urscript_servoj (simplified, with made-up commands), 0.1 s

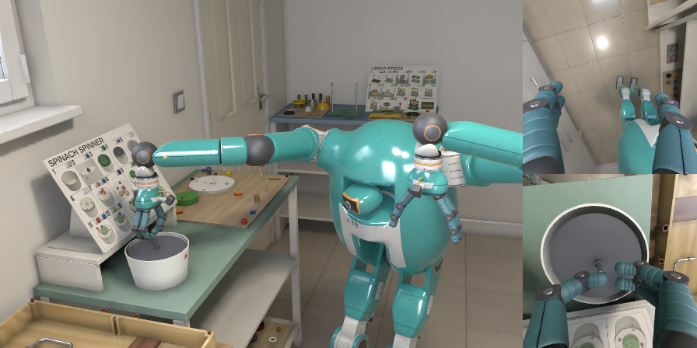R joints 122 19 112 60 83 90 115, 610 -423 134, 9 5 -99, 97 22 10, 9, tips 0 -11 125, 12 14 130, -12 14 130. L joints 109 87 -57 117 -64 105 -28, 389 260 234, 0 0 -100, 0 -100 0, 126, tips 0 75 145, 12 -74 147, -12 -74 147. Torso joints 434. Base. Camera 1492 643 775, -75 -57 -33, -59 80 -5
right: servoj([2.1326, 0.3255, 1.9502, 1.0426, 1.4399, 1.5755, 2.0152])
right: rq_move(238)
right: set_thumb([0.000, -0.011, 0.125])
right: set_index([0.012, 0.014, 0.130])
right: set_middle([-0.012, 0.014, 0.130])
left: servoj([1.9072, 1.5105, -1.0031, 2.0489, -1.1193, 1.8303, -0.4971])
left: rq_move(0)
left: set_thumb([0.000, 0.075, 0.145])
left: set_index([0.012, -0.074, 0.147])
left: set_middle([-0.012, -0.074, 0.147])
set_torso([0.434])
set_base([0.000, 0.000, 0.0000])

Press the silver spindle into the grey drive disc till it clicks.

right: servoj([2.1117, 0.3246, 1.9633, 1.0423, 1.4539, 1.5576, 2.0116])
right: rq_move(228)
right: set_thumb([0.000, -0.016, 0.130])
left: servoj([1.9114, 1.5037, -1.0035, 2.0428, -1.1204, 1.8346, -0.4954])
set_base([0.000, 0.000, -0.0001])
